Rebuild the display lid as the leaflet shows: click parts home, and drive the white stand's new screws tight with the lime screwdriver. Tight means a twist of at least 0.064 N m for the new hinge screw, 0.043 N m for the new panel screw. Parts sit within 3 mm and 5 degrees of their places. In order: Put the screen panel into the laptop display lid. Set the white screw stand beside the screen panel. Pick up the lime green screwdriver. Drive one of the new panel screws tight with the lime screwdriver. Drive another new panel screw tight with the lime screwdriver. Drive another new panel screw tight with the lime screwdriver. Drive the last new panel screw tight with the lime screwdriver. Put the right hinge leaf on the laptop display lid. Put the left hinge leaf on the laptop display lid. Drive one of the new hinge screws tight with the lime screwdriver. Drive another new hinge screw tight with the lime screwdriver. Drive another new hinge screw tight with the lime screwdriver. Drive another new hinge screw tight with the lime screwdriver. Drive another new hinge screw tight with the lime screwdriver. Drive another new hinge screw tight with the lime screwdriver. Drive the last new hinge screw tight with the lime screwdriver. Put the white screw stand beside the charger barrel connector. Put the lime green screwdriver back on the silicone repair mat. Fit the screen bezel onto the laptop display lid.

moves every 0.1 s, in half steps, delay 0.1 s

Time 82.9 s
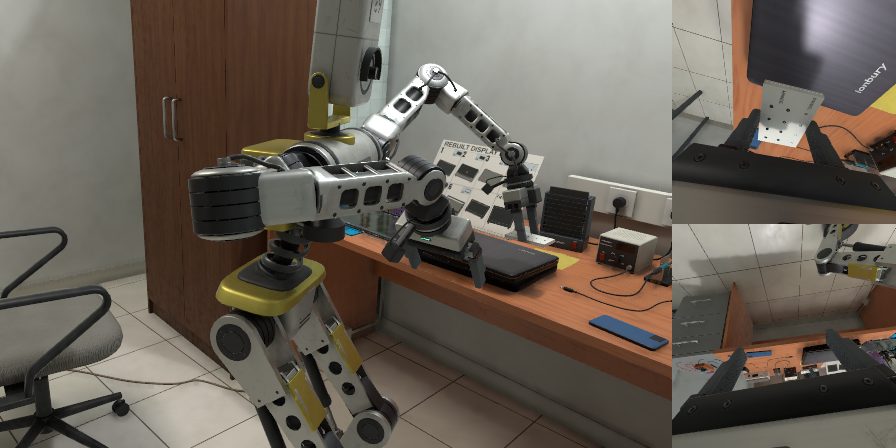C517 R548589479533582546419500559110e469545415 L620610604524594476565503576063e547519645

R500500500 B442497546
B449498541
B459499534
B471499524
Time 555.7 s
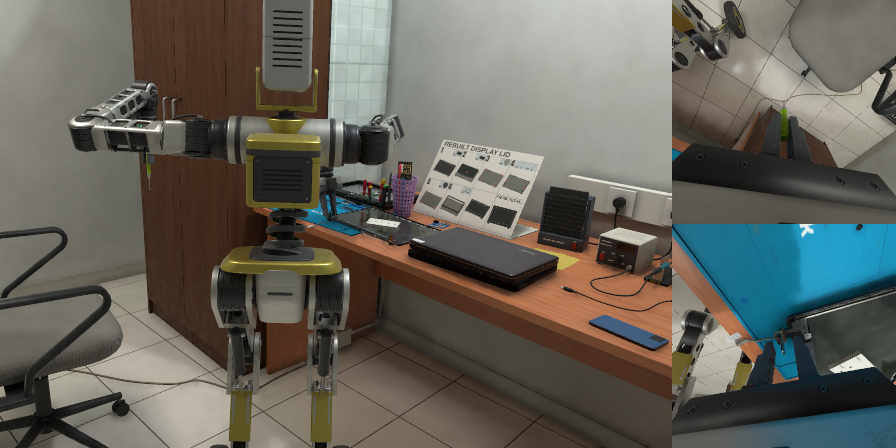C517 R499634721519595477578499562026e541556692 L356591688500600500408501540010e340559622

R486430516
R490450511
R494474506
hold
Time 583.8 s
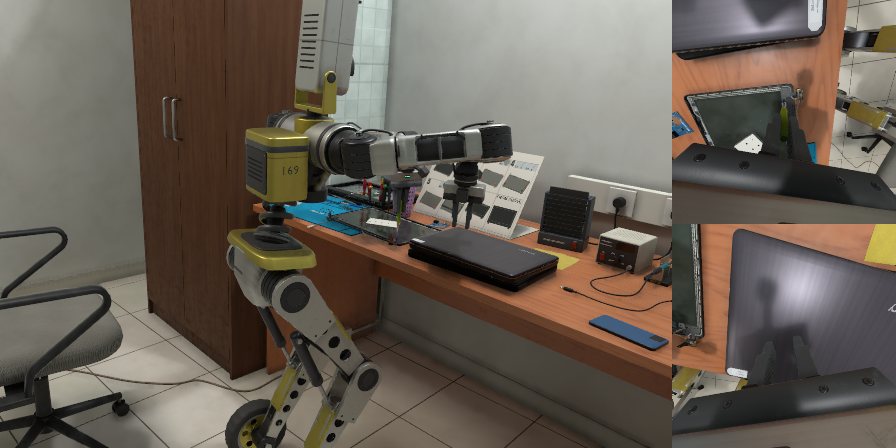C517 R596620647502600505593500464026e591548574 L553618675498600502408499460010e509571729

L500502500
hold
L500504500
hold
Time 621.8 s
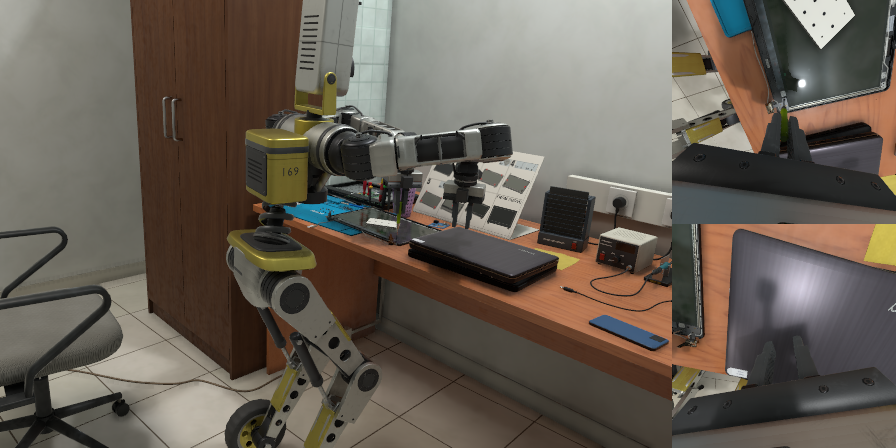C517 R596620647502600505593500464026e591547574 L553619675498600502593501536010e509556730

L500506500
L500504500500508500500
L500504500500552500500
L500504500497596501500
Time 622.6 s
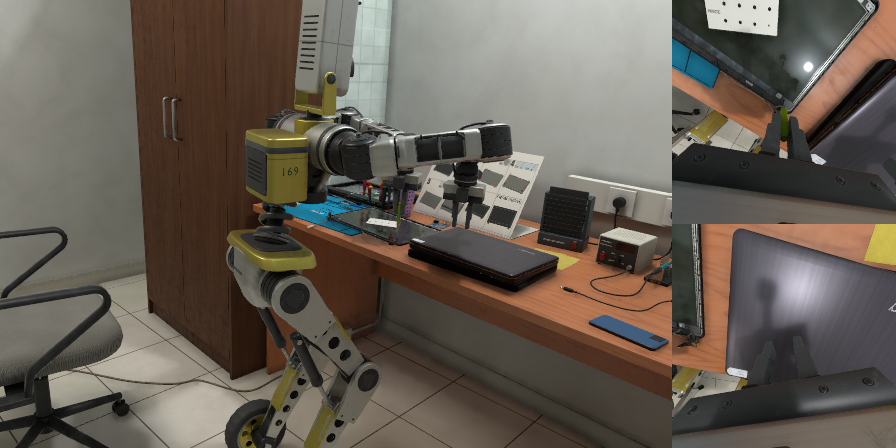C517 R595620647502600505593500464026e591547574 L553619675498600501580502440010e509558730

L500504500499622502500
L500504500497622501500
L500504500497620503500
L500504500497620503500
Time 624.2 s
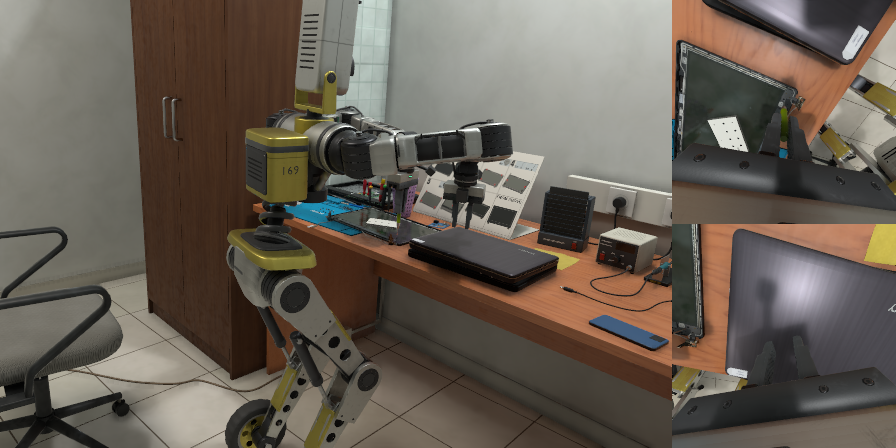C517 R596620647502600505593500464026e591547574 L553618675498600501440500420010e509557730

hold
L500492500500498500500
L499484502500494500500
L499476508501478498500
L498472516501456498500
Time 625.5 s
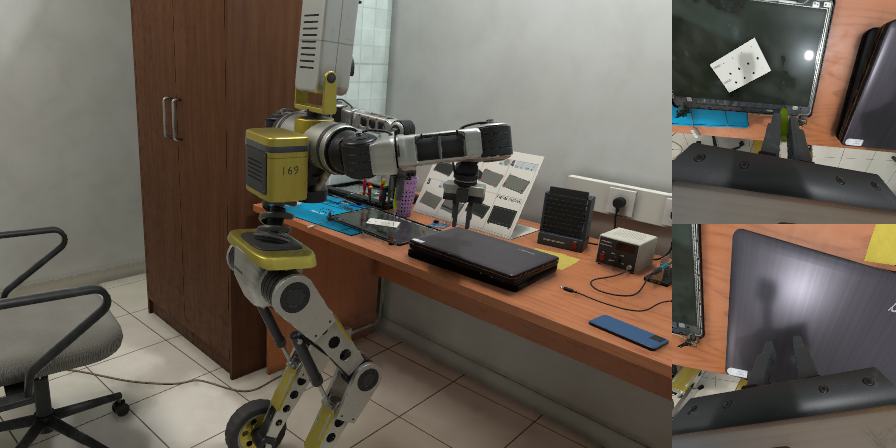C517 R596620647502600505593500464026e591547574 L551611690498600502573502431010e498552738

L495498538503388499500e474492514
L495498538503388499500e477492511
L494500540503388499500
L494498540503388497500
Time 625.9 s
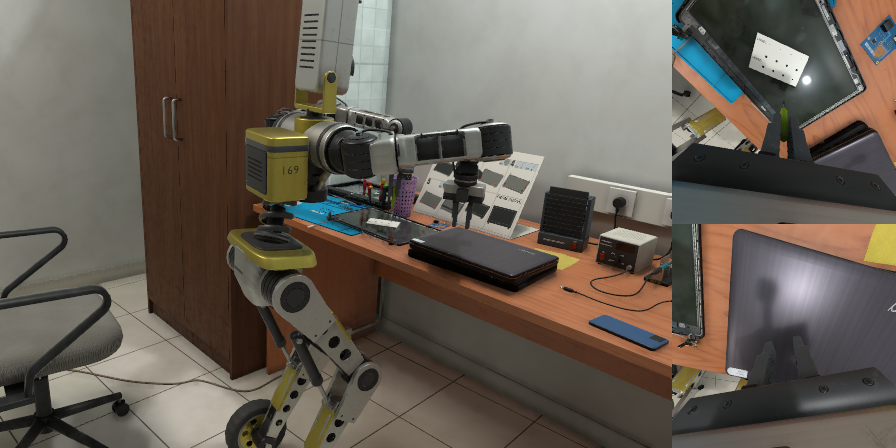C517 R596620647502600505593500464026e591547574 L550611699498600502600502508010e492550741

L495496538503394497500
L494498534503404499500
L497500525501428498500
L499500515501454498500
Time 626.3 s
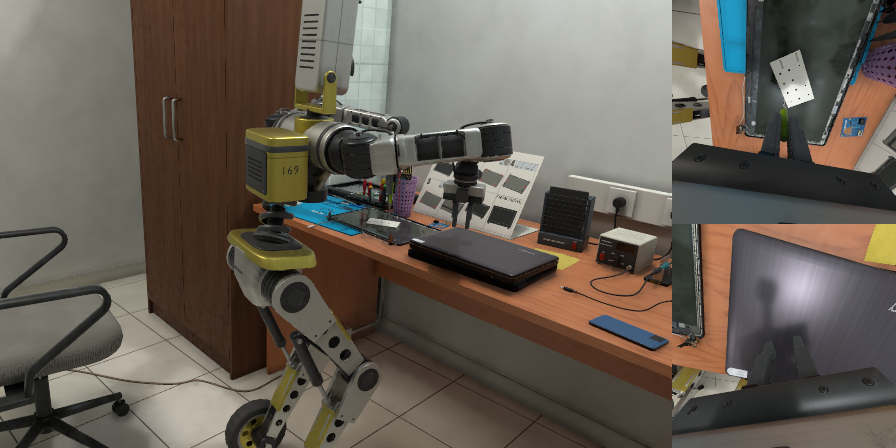C517 R596620647502600505593500464026e591547574 L549611707498600502564500577010e488551743

L500498506500478500500
hold
L500500500
L500500500500500500500
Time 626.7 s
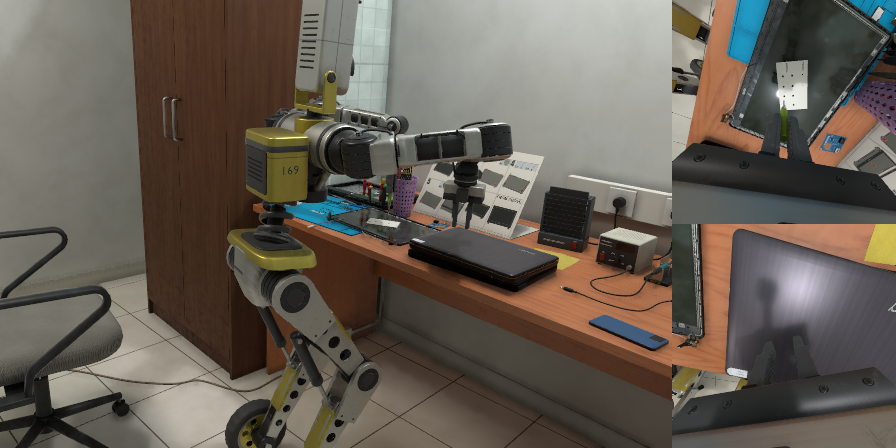C517 R596620647502600505593500464026e591547574 L549610708498600501556500583010e487551743

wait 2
L500510500
L497520501e500502500
L497526501
L499526502
L499518502
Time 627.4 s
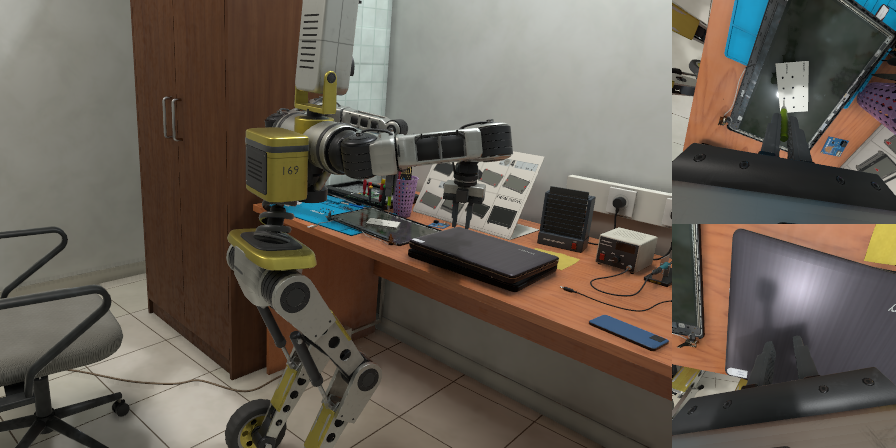C517 R596620647502600505593500464026e591547574 L548614708498600501556500583010e487552743

hold
L500490500
L500480500
L500476500
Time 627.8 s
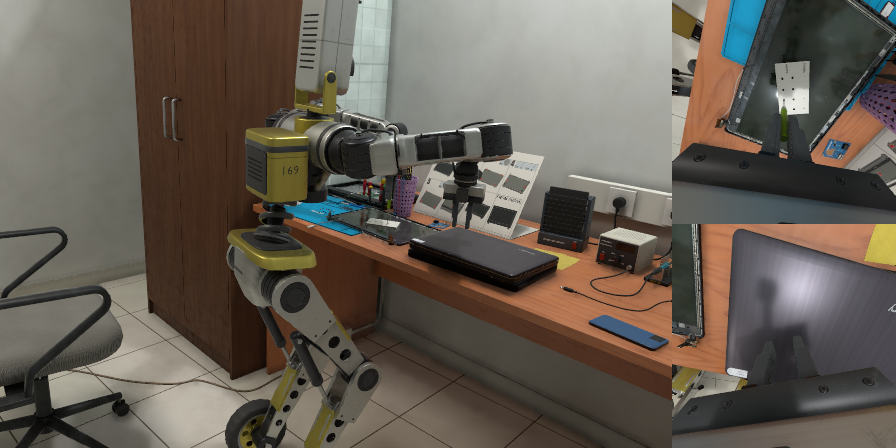C517 R596620647502600505593500464026e591547574 L548615708498600501556500583010e487551743

L500482500
L501490498
L500496500
hold
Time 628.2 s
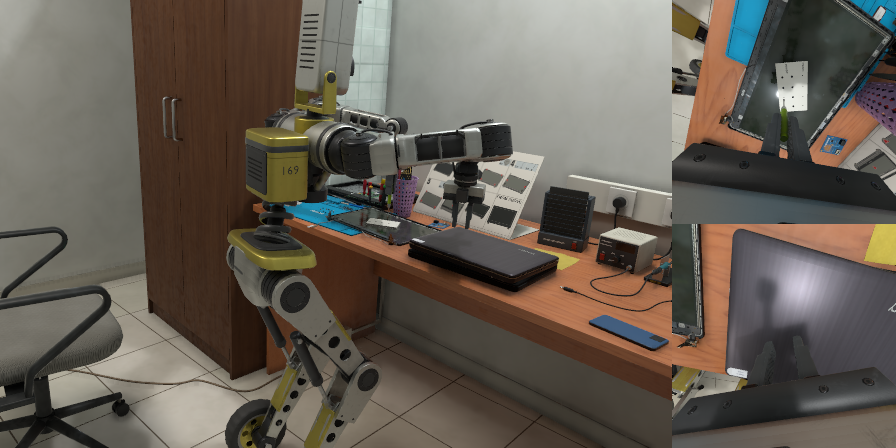C517 R596620647502600505593500464026e591547574 L548612708498600501556500583010e487550743

hold
hold
hold
L501500492500484500500
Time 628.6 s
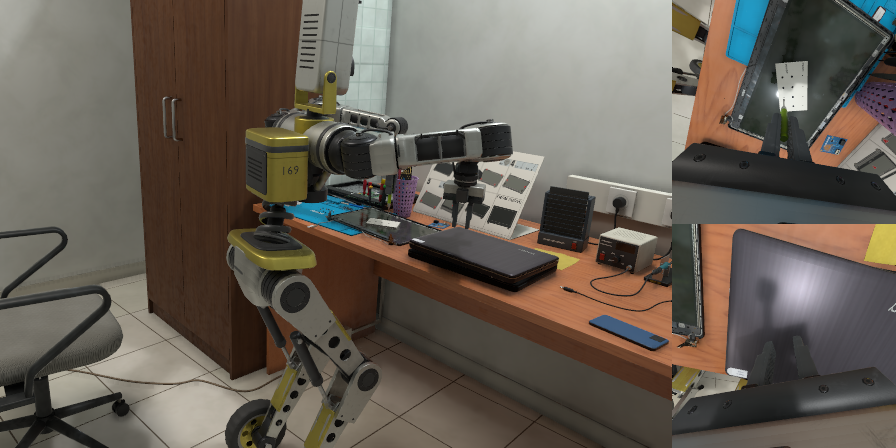C517 R596620647502600505593500464026e591547574 L548611708498600501556500583010e487550743

L502500482503464499500
L506500466503436499500
L506500453501412498500
L506502447501398498500e534488483
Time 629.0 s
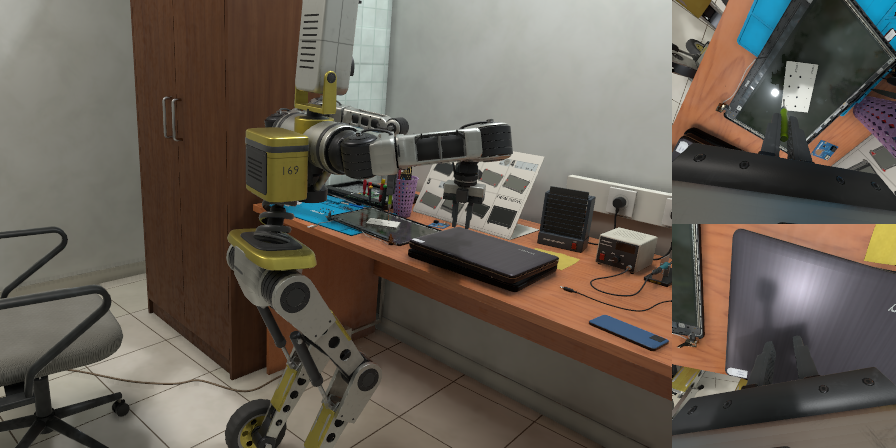C517 R596620647502600505593500464026e591547574 L549611703498600502523499597010e491550741

L508502443503390499500
L508500443503388499500
L508502443501388498500
L508502443501388496500
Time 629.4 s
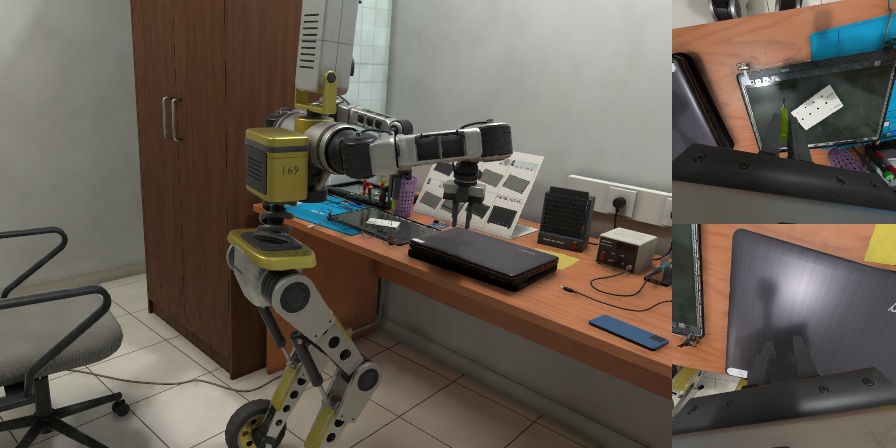C517 R596620647502600505593500464026e591547574 L551612691498600502446497584010e499548737

L508502443503386499500e541486470
L508500443503386499500e539484469
L507502445501390498500e537488469
L507506451501404498500
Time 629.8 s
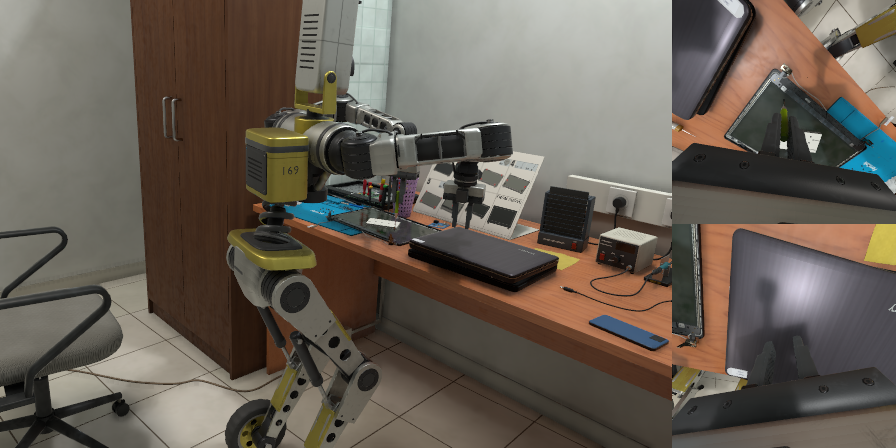C517 R596620647502600505593500464026e591547574 L552612678498600502401498515010e507545730

L505510462501420498500
L503512475501450498500
L502510490500478500500
L501506498500492500500
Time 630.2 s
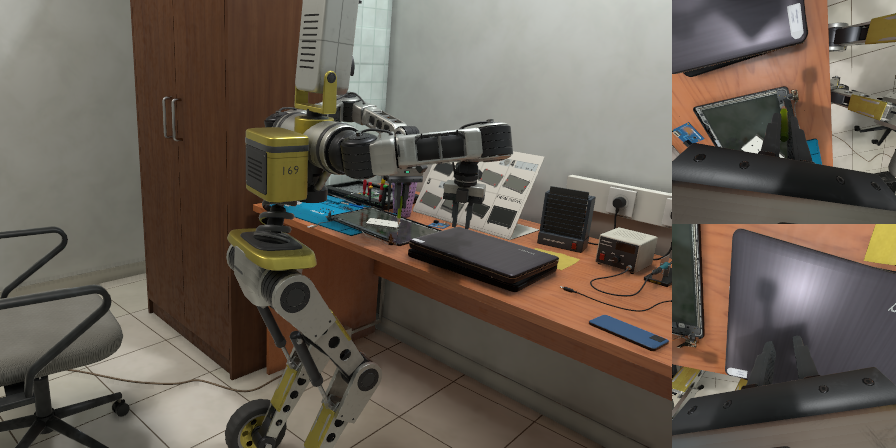C517 R596620647502600505593500464026e591547574 L553614671499600502405499467010e511545727

hold
hold
hold
hold
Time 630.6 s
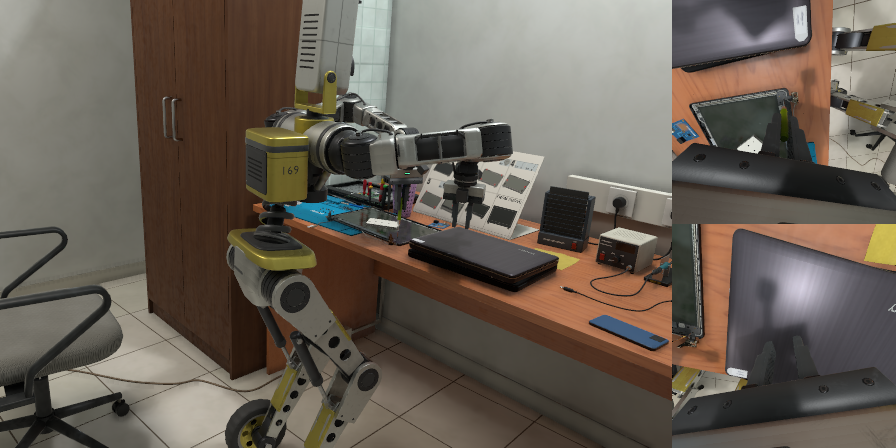C517 R596620647502600505593500464026e591547574 L553615671499600502406499465010e511545727

L500502500
L498506499
L497510501500498500500
L500512500
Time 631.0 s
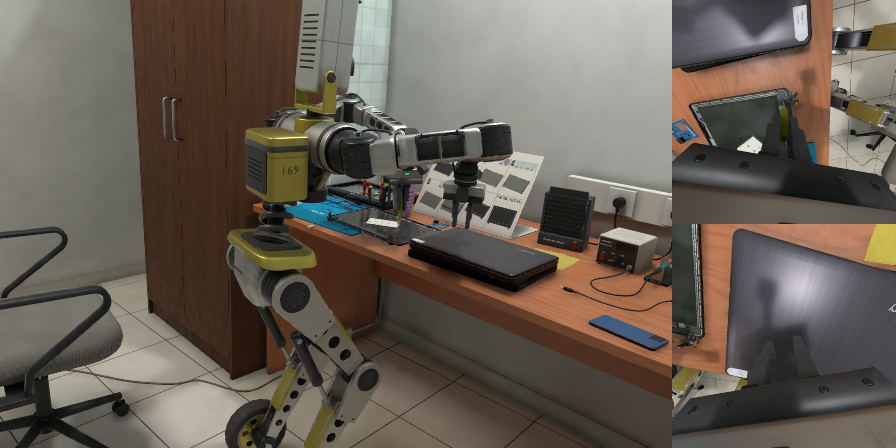C517 R596620647502600505593500464026e591547574 L553616671499600502406499465010e511546727

L503512499
L500508500
L499502502
hold
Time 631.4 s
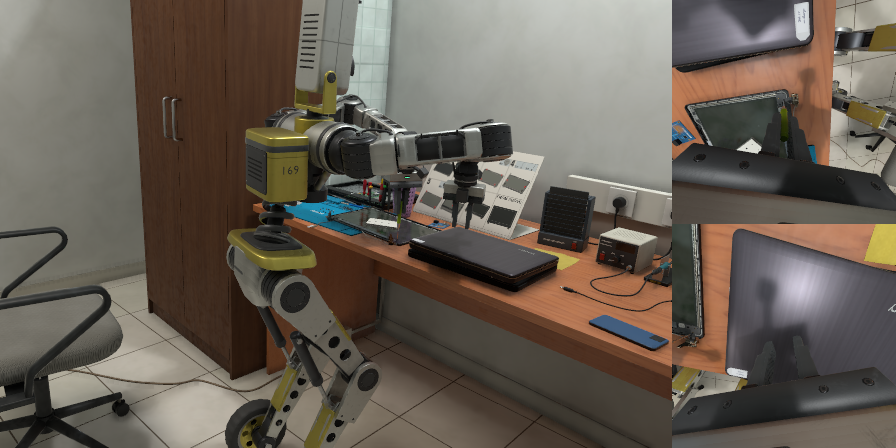C517 R596620647502600505593500464026e591547574 L553618671498600502407499464010e512547727

L500500500
hold
hold
L500502500
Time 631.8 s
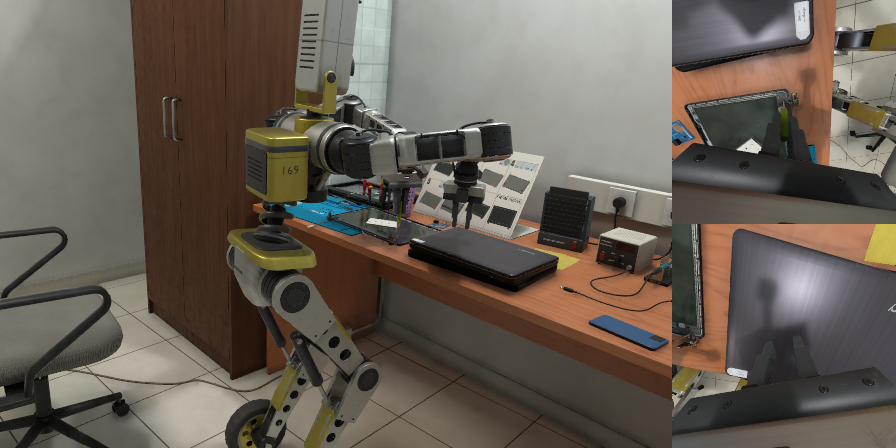C517 R596620647502600505593500464026e591547574 L553618671499600502407499464010e512547727

hold
hold
hold
L500502500
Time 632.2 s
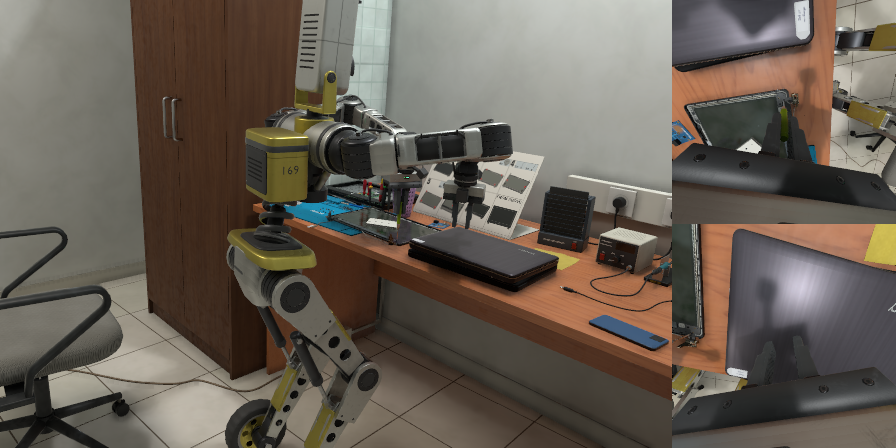C517 R596620647502600505593500464026e591547574 L553618671499600502407499464010e512547727

hold
L500502500
L500502500
hold
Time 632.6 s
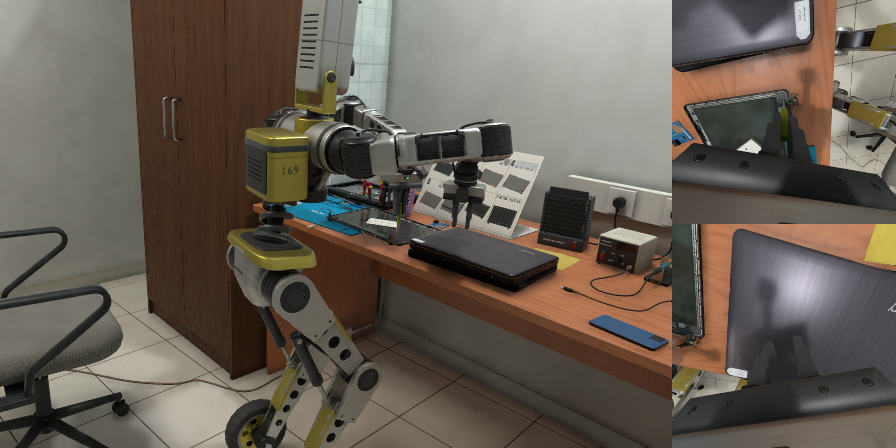C517 R596620647502600505593500464026e591547574 L553618671499600502407499465010e512547727

L500502500
hold
hold
L498502499499546502500
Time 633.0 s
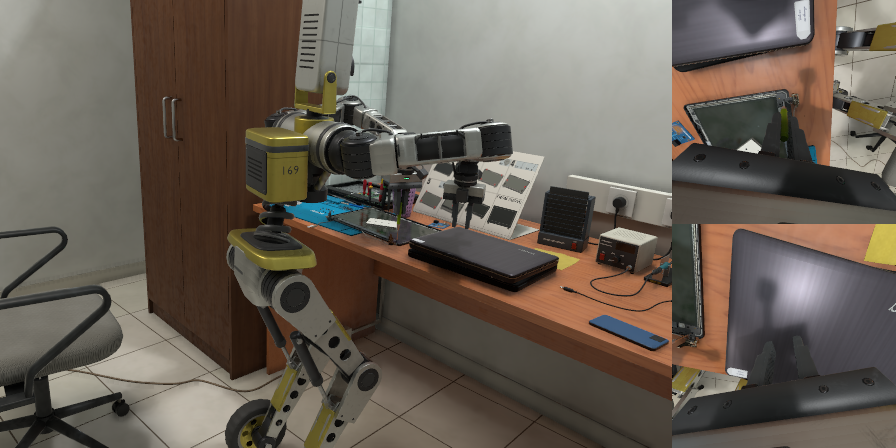C517 R596620647502600505593500464026e591547574 L553618671499600502407499464010e512547727

L498504499499594502500
L498504499497610503500
L500502500497610503500
L500502500497612501500e500502500
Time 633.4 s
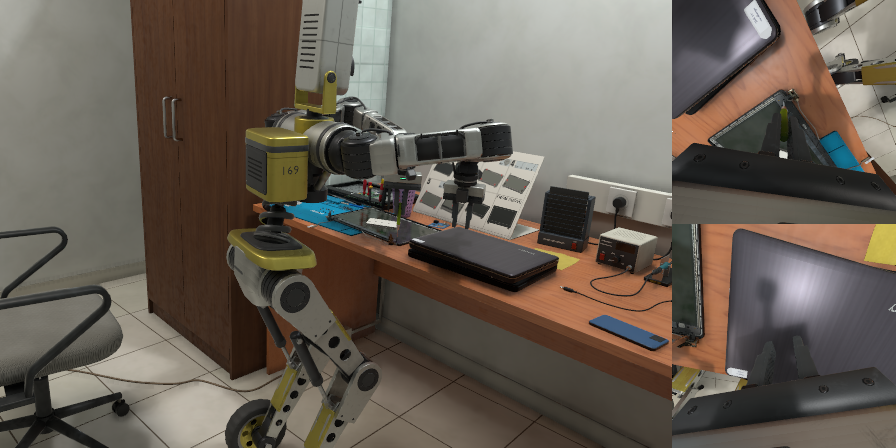C517 R596620647502600505593500464026e591547574 L553619671498600502404498528010e512549727

L498502499497612501500
L498502499497612501500
L500502500497612503500
L500502500497612503500
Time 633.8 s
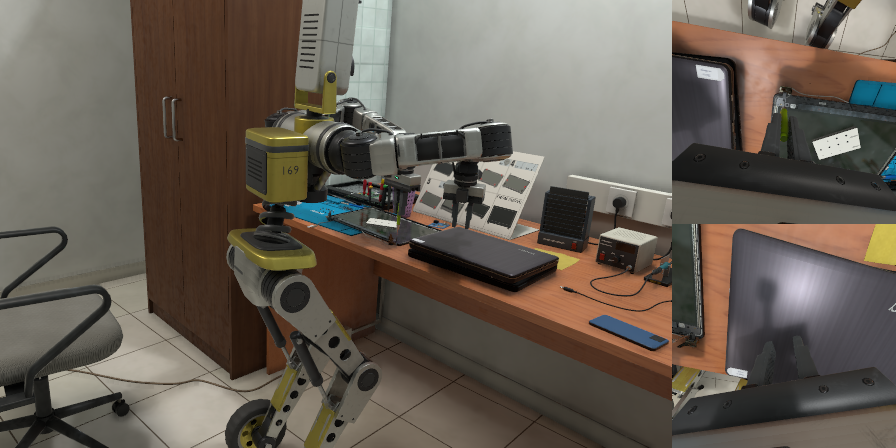C517 R596620647502600505593500464026e591547574 L553619671498600502456497590010e512550727

L500502500497612503500
L498502499497612501500
L498502499497612501500
L499502502497612503500e497498503
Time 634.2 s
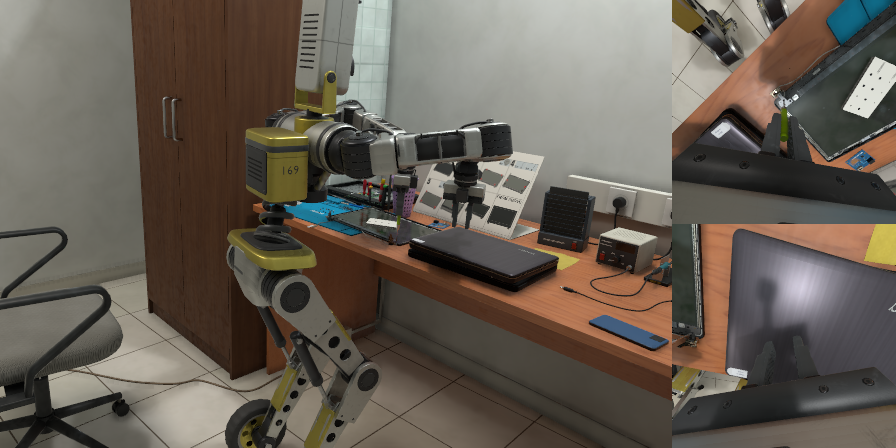C517 R596620647502600505593500464026e591547574 L553619671499600502537499593010e512552728

L499502502497612503500
L500502500497612503500
L500502500499612502500
L500502500499612502500
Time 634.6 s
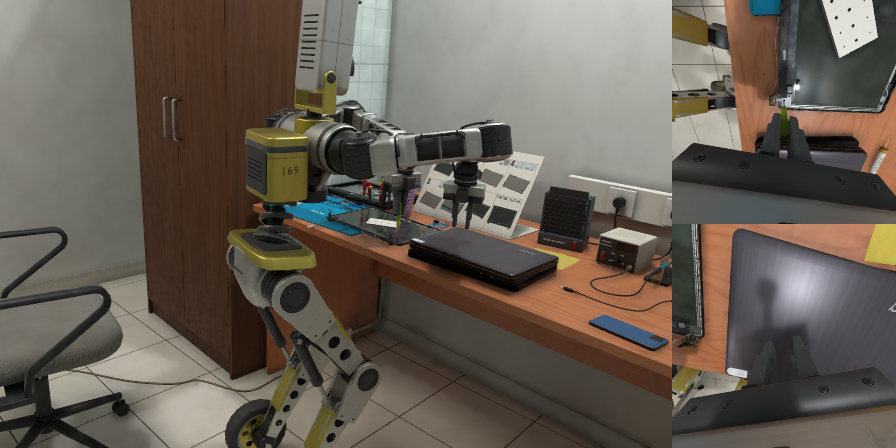C517 R596620647502600505593500464026e591547574 L553619672498600502594501534010e511552728

L500502500497612503500
L500502500497612503500
L500502500497612503500
L500502500497612501500e500500500
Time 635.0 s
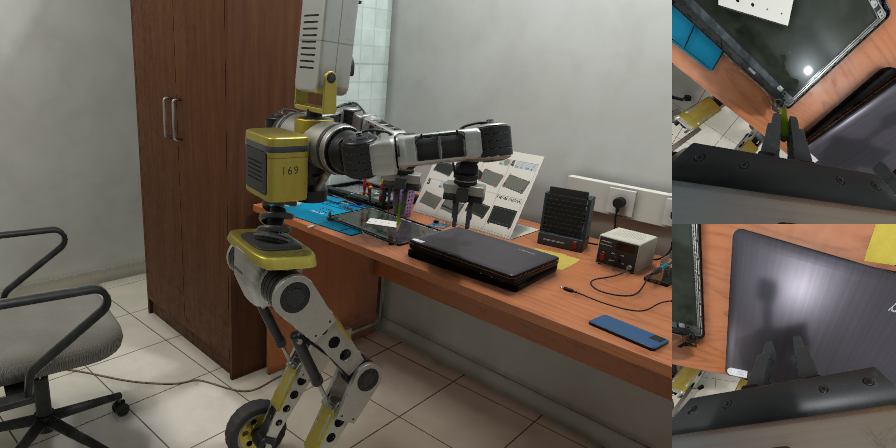C517 R596620647502600505593500464026e591547574 L553619672498600502588502453010e511553728

L500502500499612502500
L500502500499612504500
L502502501499612504500
L500502500497612503500
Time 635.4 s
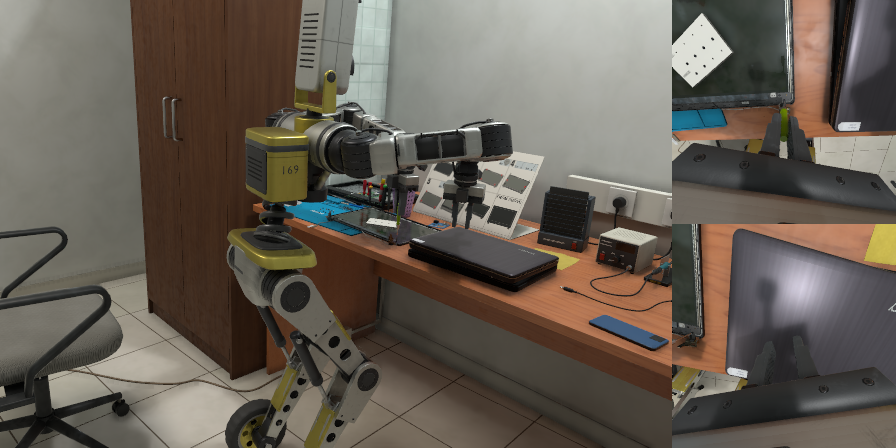C517 R596620647502600505593500464026e591547574 L553619672498600502525502403010e512554728

L500502500497612501500
L500502500497612501500
L501502498499604502500e500496500
L501502498499566502500
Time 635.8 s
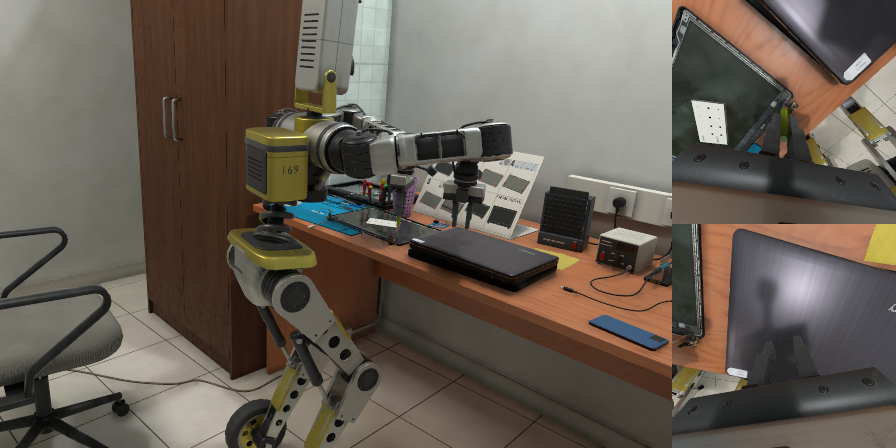C517 R596620647502600505593500464026e591547574 L553619672498600502445501416010e512554728

hold
hold
hold
L500498500
L500494500
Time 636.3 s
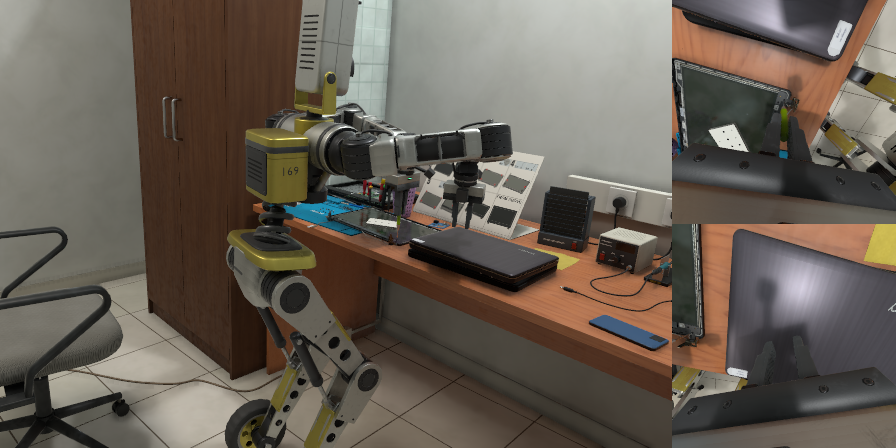C517 R596620647502600505593500464026e591547574 L553619671498600502430500428010e512554728

L500490500
L500490500500492500500
L500492500501452498500
L502494501501406498500
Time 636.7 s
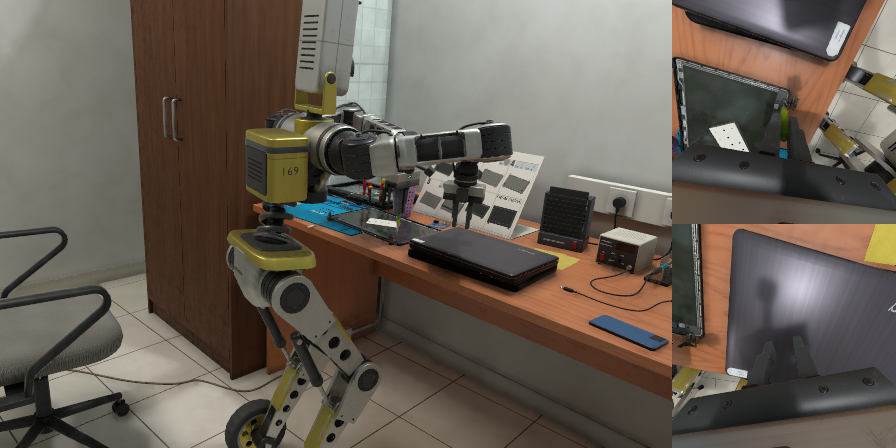C517 R596620647502600505593500464026e591547574 L553617671498600502435500424010e511553728

L500494500503384499500
L500494500503380499500
L500494500503380497500e501486498
L499494502503380497500
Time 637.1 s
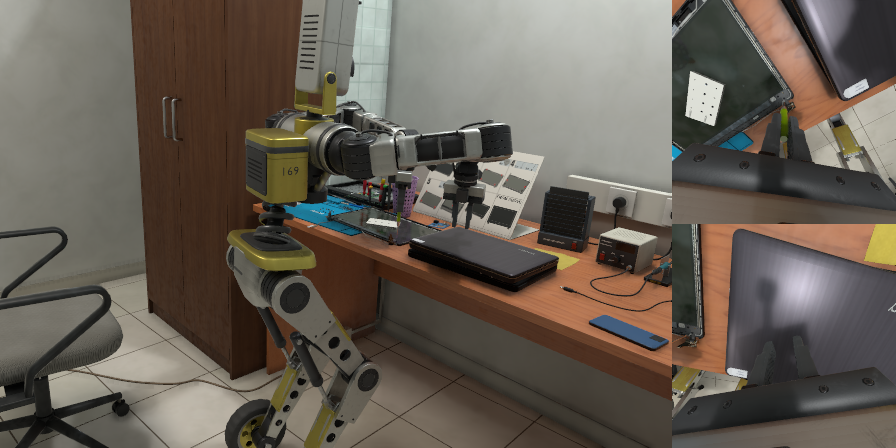C517 R596620647502600505593500464026e591547574 L553616671498600502514502401010e511551728

L500496500501380498500
L500500500501380498500
L500500500503378497500
L498500499503378497500e498484499
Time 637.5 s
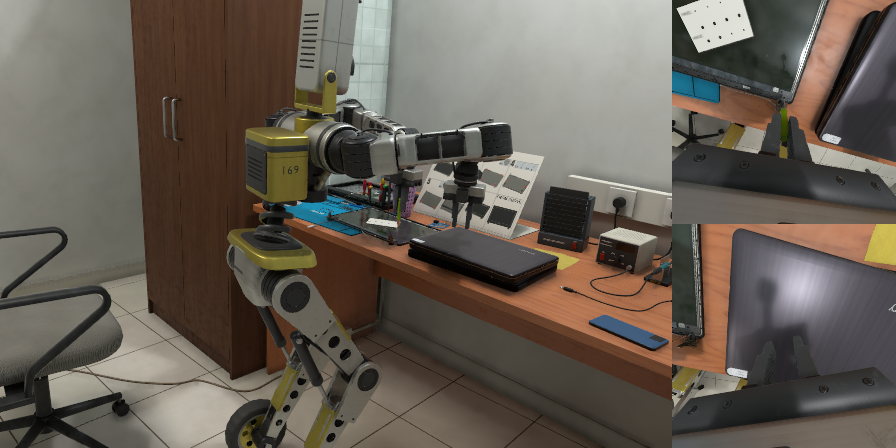C517 R596620647502600505593500464026e591547574 L553615672498600502591502460010e511550728

L498500499503380499500
L500498500501380498500
L500500500503380497500
L498500499503380497500
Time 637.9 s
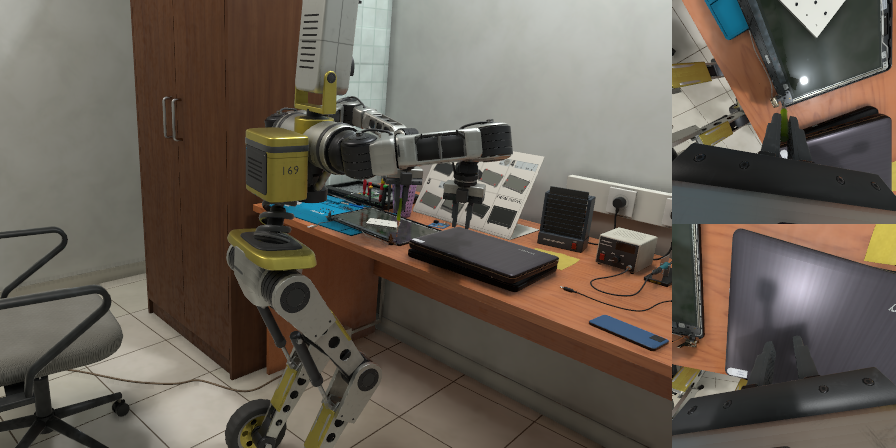C517 R596620647502600505593500464026e591547574 L553615672498600501593501536010e511548728

L498500499503380499500
L500500500501378498500e498488499
L502500501503378497500
L501500498503380497500
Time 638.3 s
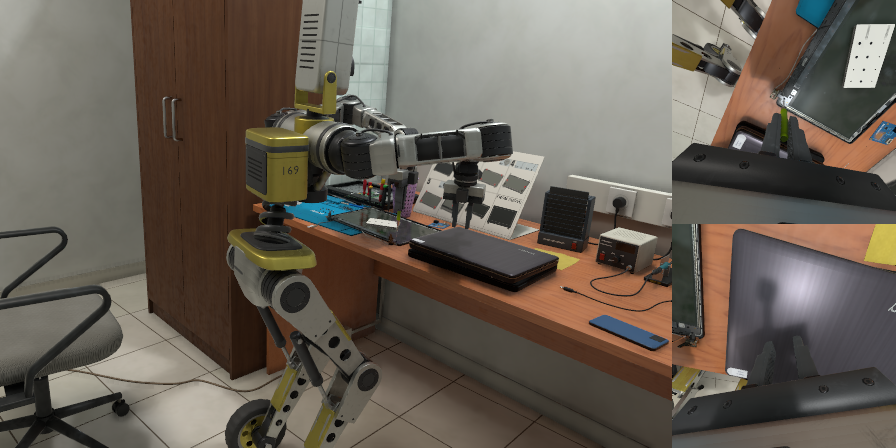C517 R596620647502600505593500464026e591547574 L553615672498600502529499596010e511546727

L501500498503380499500
L500500500501380498500
L500500500503380499500e499484497
L500500500503380499500
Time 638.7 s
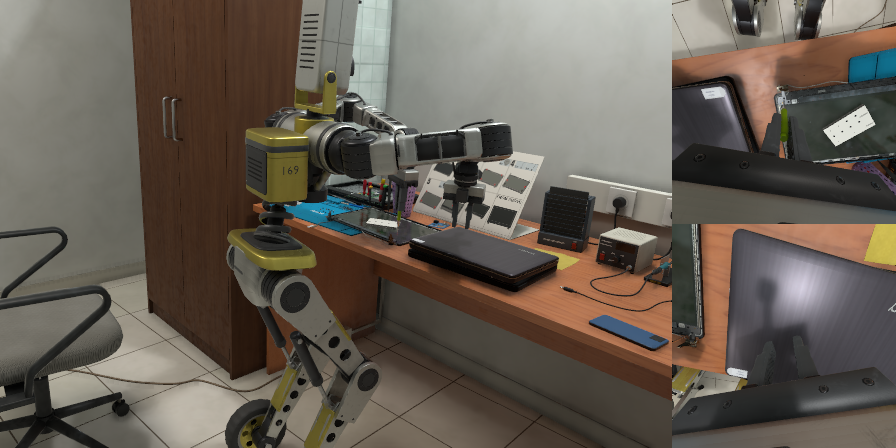C517 R596620647502600505593500464026e591547574 L553615671498600502435498576010e511544726

L503498499503378497500
L502498501503378497500
L500500500503380499500
L500502500503388499500
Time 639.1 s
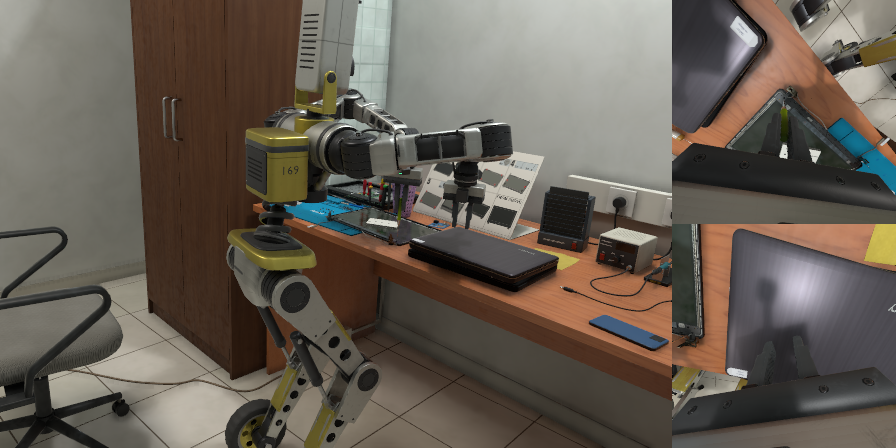C517 R596620647502600505593500464026e591547574 L553615671498600502400498507010e512541725

L500500500501430498500e499486496
L500498500500474500500
hold
L500500500500500500500
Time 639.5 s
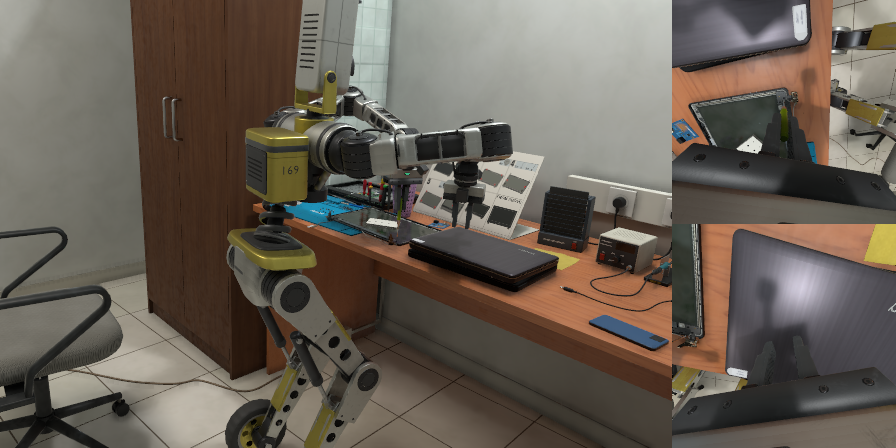C517 R596620647502600505593500464026e591547574 L553615671498600502406499465010e512539725

hold
hold
hold
L500510500500498500500
L502518501500496500500
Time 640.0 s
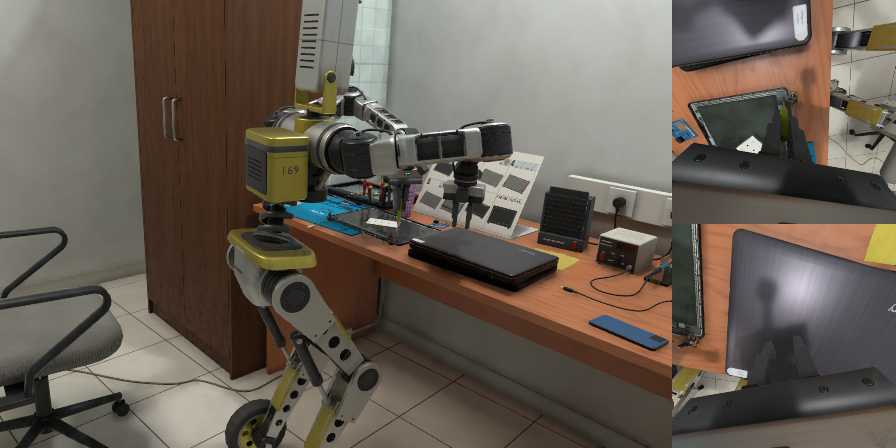C517 R596620647502600505593500464026e591547574 L553616671498600502407499464010e512540725

L502518501
L500514500
L498510499
L500506500
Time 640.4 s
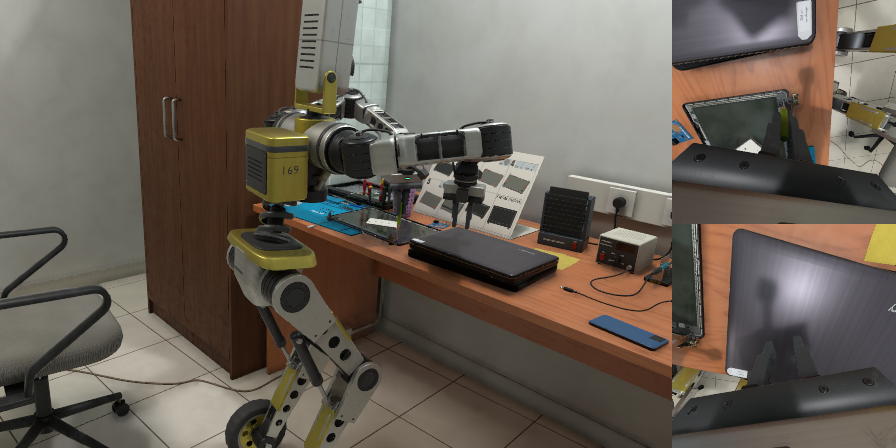C517 R596620647502600505593500464026e591547574 L553619671498600502407499463010e512541725

L500504500
L500506500500508500500
L500506500500550500500
L500506500497594501500
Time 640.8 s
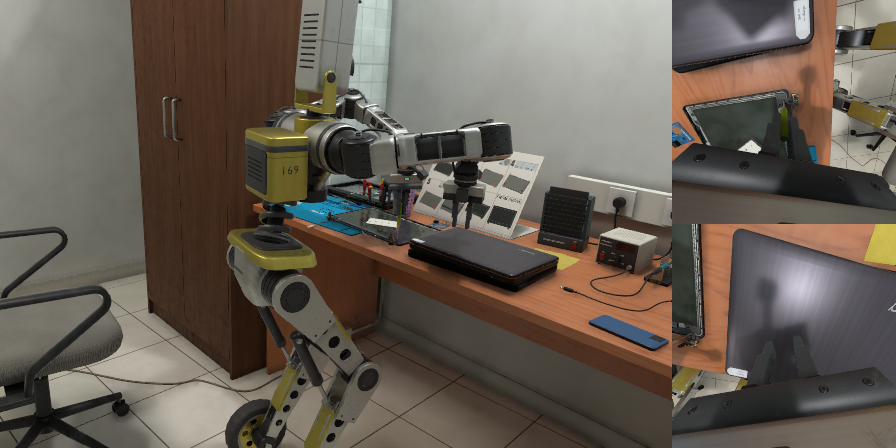C517 R595620647502600505593500464026e591547574 L553619671498600502403499478010e513542725

L499506502497616503500
L499506502497622501500
L497506501497622501500
L500506500497622501500
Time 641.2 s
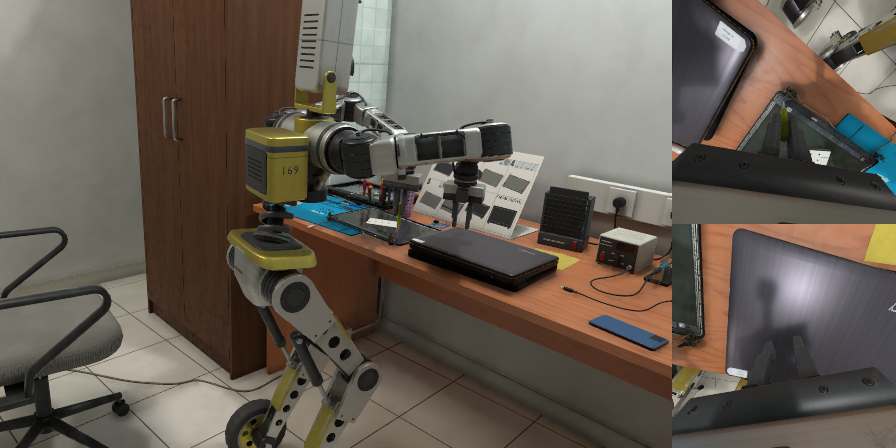C517 R595620647502600505593500464026e591547574 L553619671498600502420497560010e512545726

L500506500497622503500e499508504
L499506502497622503500
L499506502497622501500
L499506502497622501500
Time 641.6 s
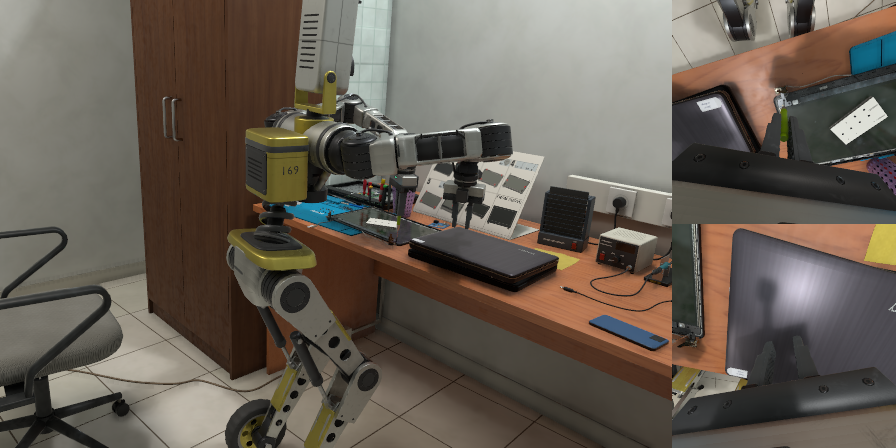C517 R595620647502600505593500464026e591547574 L553619671498600502509498600010e512546726

L499506502497622501500
L499506502497622503500e499506502
L502506501497622503500
L502506501497622503500
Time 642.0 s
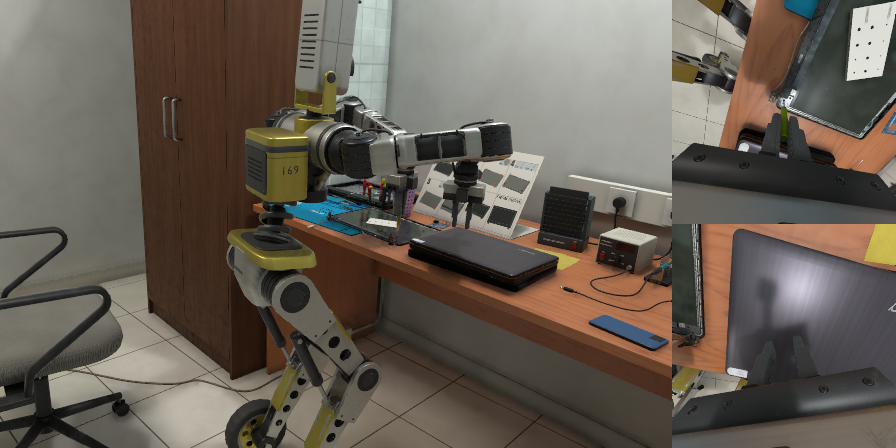C517 R595620647502600505593500464026e591547574 L553619672498600502577500564010e512548727

L500506500497622501500
L500506500496622501500
L500506500497622503500
L502506501497622503500e500504500
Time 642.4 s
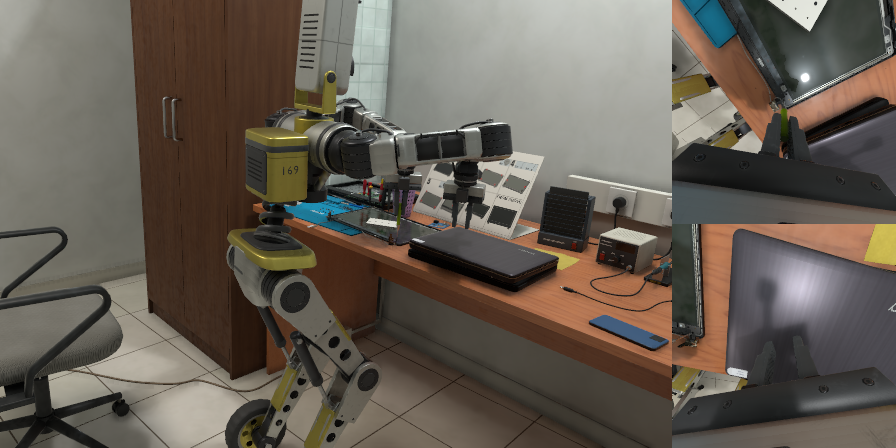C517 R595620647502600505593500464026e591547574 L553619672498600502598502479010e512550727

L500506500497622503500
L500506500497622503500
L500506500497622503500
L500506500497622503500
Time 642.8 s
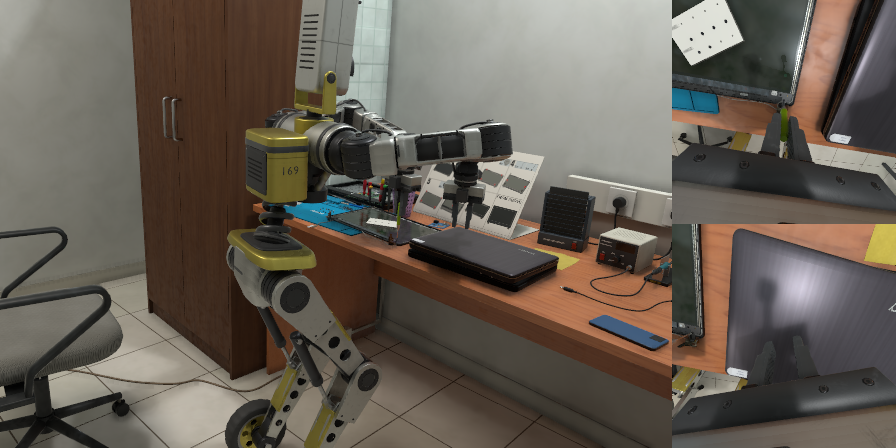C517 R595620647502600505593500464026e591547574 L553619672498600502545503411010e512551727

L500506500497622501500e500502500
L500506500497622501500
L500506500497622503500
L500506500497614503500
